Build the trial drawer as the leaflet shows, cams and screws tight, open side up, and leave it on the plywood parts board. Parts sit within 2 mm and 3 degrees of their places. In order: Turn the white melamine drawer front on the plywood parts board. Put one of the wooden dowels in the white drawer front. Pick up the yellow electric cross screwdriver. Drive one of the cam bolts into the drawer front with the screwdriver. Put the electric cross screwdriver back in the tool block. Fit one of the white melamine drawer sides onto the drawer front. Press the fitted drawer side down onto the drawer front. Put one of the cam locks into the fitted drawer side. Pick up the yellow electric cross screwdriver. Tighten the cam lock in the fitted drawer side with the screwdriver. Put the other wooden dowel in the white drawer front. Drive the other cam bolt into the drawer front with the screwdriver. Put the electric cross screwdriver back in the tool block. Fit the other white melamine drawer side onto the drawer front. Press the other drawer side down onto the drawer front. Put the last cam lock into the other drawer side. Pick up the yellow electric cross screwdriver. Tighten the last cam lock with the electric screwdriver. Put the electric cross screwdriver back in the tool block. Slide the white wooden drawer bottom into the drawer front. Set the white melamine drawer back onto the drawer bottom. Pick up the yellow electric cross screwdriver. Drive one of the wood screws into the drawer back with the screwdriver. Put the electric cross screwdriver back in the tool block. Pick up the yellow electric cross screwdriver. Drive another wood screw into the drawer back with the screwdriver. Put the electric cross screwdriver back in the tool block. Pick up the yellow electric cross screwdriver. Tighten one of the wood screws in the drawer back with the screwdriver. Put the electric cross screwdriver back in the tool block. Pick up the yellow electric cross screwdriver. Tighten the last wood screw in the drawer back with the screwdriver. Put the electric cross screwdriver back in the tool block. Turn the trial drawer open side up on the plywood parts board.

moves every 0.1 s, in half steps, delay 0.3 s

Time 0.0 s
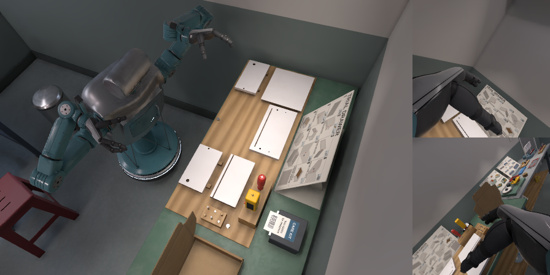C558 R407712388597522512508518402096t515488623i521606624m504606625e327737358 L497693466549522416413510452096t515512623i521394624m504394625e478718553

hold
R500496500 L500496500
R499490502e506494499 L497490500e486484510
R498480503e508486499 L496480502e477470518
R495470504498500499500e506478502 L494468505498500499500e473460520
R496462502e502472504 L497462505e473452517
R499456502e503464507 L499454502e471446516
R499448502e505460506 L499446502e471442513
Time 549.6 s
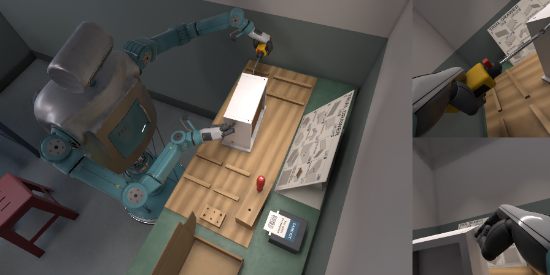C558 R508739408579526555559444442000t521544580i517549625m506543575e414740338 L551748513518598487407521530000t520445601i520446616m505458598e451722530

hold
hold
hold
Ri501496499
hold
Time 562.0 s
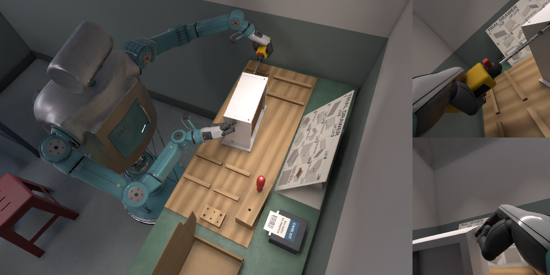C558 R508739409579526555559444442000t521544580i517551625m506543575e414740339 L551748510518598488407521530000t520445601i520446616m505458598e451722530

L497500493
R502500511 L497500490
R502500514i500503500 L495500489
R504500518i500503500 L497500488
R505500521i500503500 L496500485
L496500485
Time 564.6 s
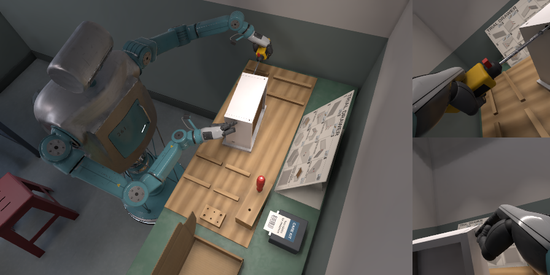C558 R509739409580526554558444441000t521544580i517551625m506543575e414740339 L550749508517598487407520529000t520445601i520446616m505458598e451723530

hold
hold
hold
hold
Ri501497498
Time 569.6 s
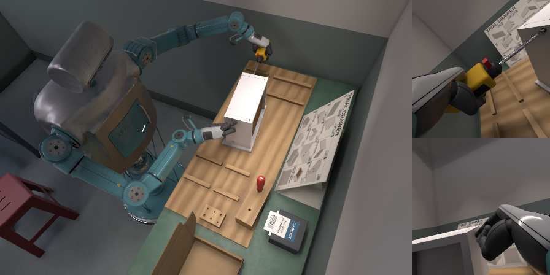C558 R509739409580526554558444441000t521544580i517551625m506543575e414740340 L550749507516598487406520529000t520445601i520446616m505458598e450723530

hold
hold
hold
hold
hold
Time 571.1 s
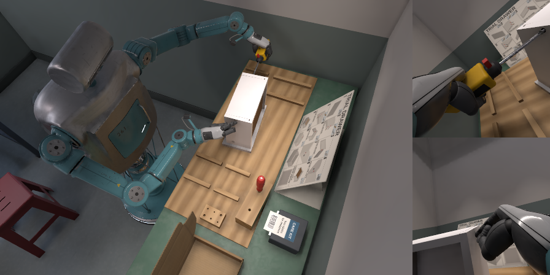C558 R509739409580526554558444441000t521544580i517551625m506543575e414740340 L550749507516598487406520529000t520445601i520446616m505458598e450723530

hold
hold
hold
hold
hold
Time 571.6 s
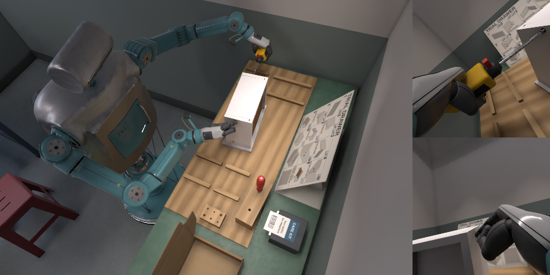C558 R509739409580526554558444441000t521544580i517551625m506543575e414740340 L549749507516598487406520529000t520445601i520446616m505458598e450723530

hold
hold
hold
hold
L497496488
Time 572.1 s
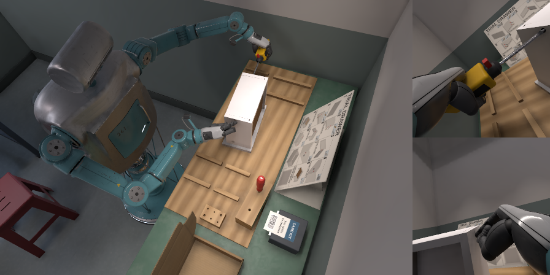C558 R509739409580526554558444441000t521544580i517551625m506543575e414740340 L549749507516598487406520529000t520445601i520446616m505458598e450723530

L494496484
hold
R501500526 L494498484
hold
hold
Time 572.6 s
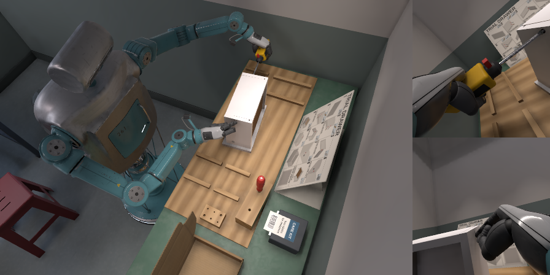C558 R509739409580526554558444441000t521544580i517551625m506543575e414740340 L549748506516598487406520529000t520445601i520446616m505458598e450723530

hold
hold
hold
L497498483
hold
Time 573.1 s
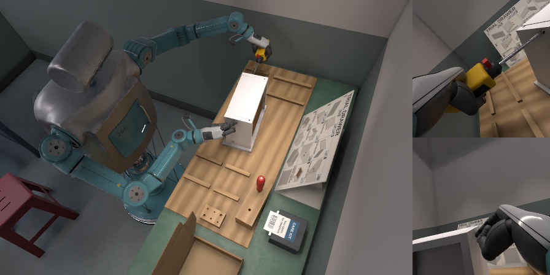C558 R509739409580526554558444441000t521544580i517551625m506543575e414740340 L549749506516598486406519529000t520445601i520446616m505458598e450723530

hold
L496496485
hold
hold
hold
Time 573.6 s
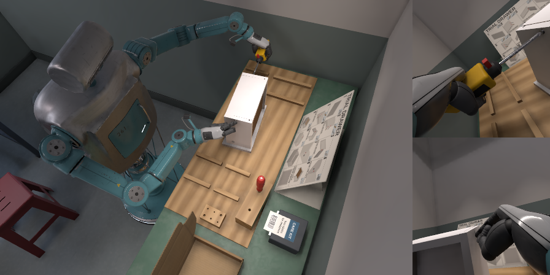C558 R509739409580526554558444441000t521544580i517551625m506543575e414740340 L549749506516598486406519529000t520445601i520446616m505458598e450723530

hold
hold
hold
L496496485
hold
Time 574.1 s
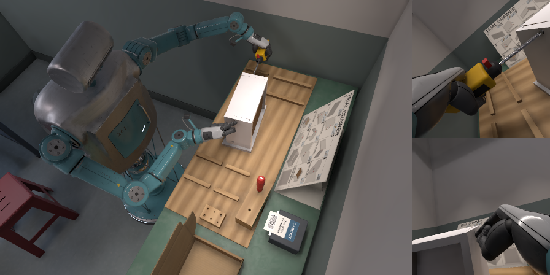C558 R509739409580526554558444441000t521544580i517551625m506543575e414740340 L549749506516598486406519529000t520445601i520446616m505458598e450723530

hold
hold
Ri501499499
Ri501499499 L496498485
Ri501499499
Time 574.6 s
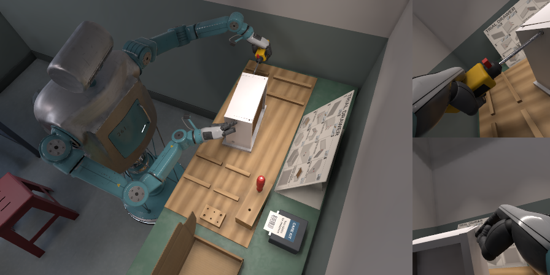C558 R509739409580526554558444441000t521544580i517551625m506543575e414740340 L549749506516598486406519529000t520445601i520446616m505458598e450723530

Ri501499499
Ri501499499
Ri501499499
Ri501499499
Ri501499499
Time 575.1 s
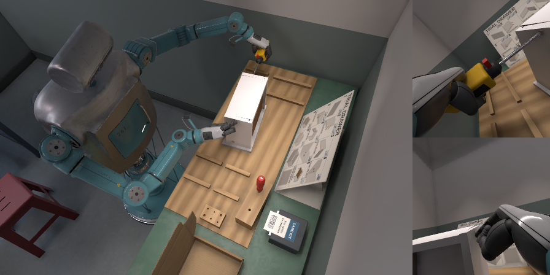C558 R509739409580526554558444441000t521544580i517551625m506543575e414740340 L549749506516598486406519529000t520445601i520446616m505458598e450723530

Ri501498499
hold
hold
hold
hold
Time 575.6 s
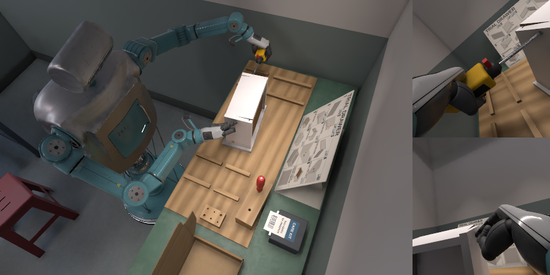C558 R509739409580526554558444441000t521544580i517551625m506543575e414740340 L549749506516598486406519529000t520445601i520446616m505458598e450723530

hold
hold
hold
hold
hold
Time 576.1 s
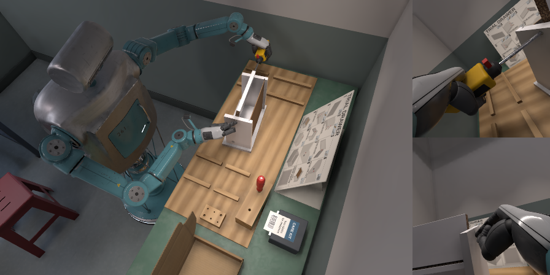C558 R509739409580526554558444441000t521544580i517551625m506543575e414740340 L549749506516598486406520529000t520445601i520446616m505458598e450724530

hold
hold
hold
hold
hold
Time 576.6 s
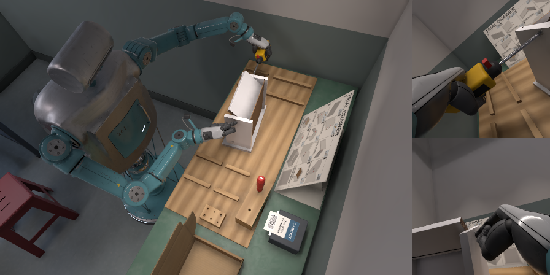C558 R509739409580526554558444441000t521544580i517551625m506543575e414740340 L549749506516598486406519529000t520445601i520446616m505458598e450723530

hold
hold
hold
R499500519 L500492490
R497500515 L501490491
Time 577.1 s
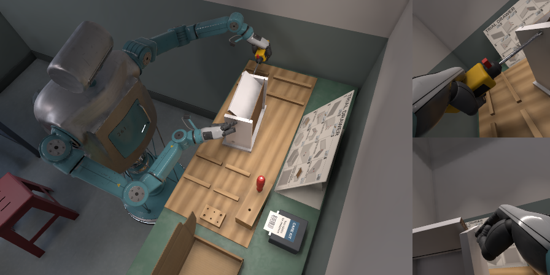C558 R509739409580526554558444441000t521544580i517551625m506543575e414740340 L549749506516598486406519529000t520445601i520446616m505458598e450723530

R496500509i500498499 L502492497
R494500508 L501494498
R494500505 L502494501
R496500502
Ri500501500 L502496501
R499500502 L500498503
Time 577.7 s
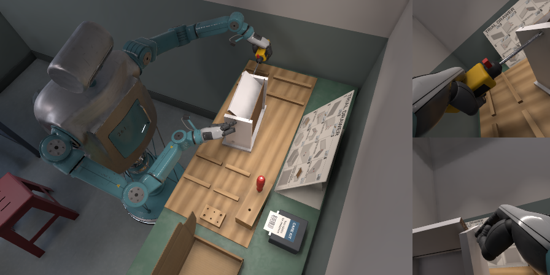C558 R509739409579526555559444442000t521544580i517550625m506543575e414740339 L549748506517598487407520530000t520445601i520446616m505458598e450723530

Ri500503500
Ri500504500
Ri499504501
Ri499505501
R496498499497500498500i499505501
R480486493488502489500i499506501e499494484 L502498504
R465474490480504480500i499505501e495492477 L504498508
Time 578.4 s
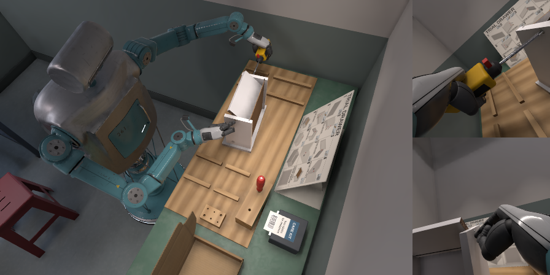C558 R508739409579526556559444442000t521544580i517548624m506543575e414741338 L550748506518598488407521530000t520445601i520446616m505458598e450723530

R464472499475506477500i500501500e494494484 L505496511
R469478512472506477500i500499500e500498497 L505498513
R472480519473504476500e503498502 L504500515
R474480519473504476500e505496503 L505498513
R476480520473504476500e508496506
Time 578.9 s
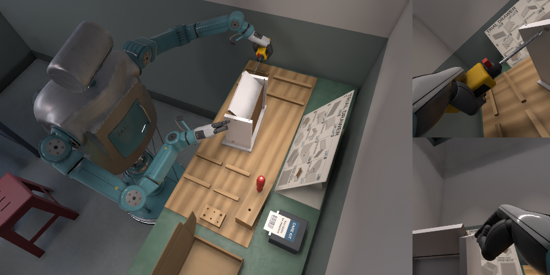C558 R502734408584523549549428451000t521544580i517548624m506543575e413739335 L551748508518598488407521530000t520445601i520446616m505458598e451723530

R480484525473504476500e510494510
R492492531473504476500
R503498537473506476500
R508504540473506476500
R511506543472504477500e515502540
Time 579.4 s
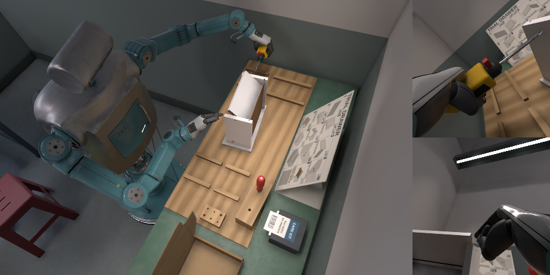C558 R496729414590515541529409470000t521544580i517548625m506543575e414738336 L552748510518598488407521530000t520445601i520446616m505458598e451722530

R520512544473504479500e507512549
R529520543477504481500e501518560
R532522535483502486500e499516556 L499498502
R527520527490502490500e500510549
R519508511493500495500e499506529
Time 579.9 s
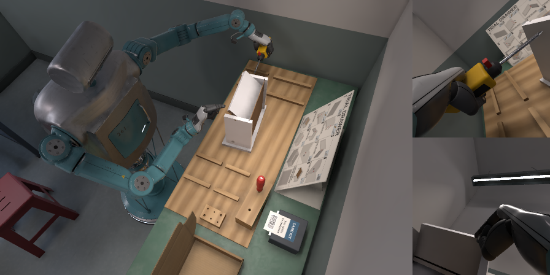C558 R500731425594504533507401493000t521544580i517548625m506543575e418739347 L552748510518598488407521530000t520445601i520446616m505458598e451722530

R513496499e499502509
R509492494
R508492496
R507490497498502506500
R506488499495504511500
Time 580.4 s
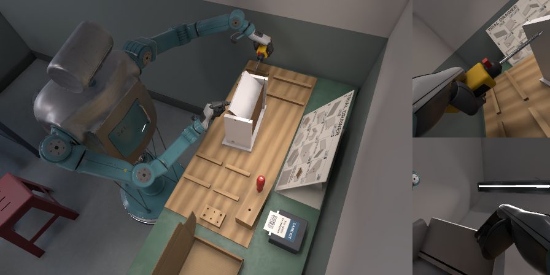C558 R506733429595501533501400500000t521544580i517548625m506543575e418741357 L551748510518598488407521530000t520445601i520446616m505458598e451722530

R504486498492504514500
R504486498493502513500
R504490498497500508500i499504502
Ri499505502
Ri499506502
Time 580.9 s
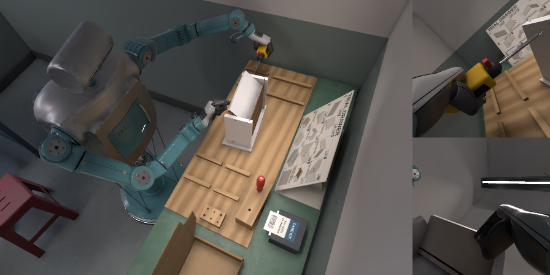C558 R507731429595510530509401504000t521544580i518544623m506543575e418741355 L551748510518598488407521530000t520445601i520446616m505458598e451722530

hold
R498500499i499507502
R497506500503500492500i499508503
R494512501507498487500i499508503
R493514503508498486500i499508503
R492514501507498490500i499506502
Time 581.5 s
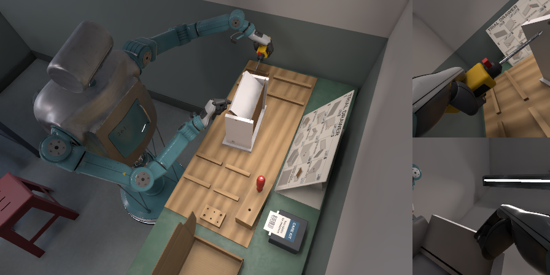C558 R507730428594512531511401505000t521544580i518545623m506543575e417741353 L551748510518598488407521530000t520445601i520446616m505458598e451722530

R484514498509496501500i499505501
R475510497511492515500
R477496488514490525500i500497499
R486482482518490530500
R491476479517488532500i500498500
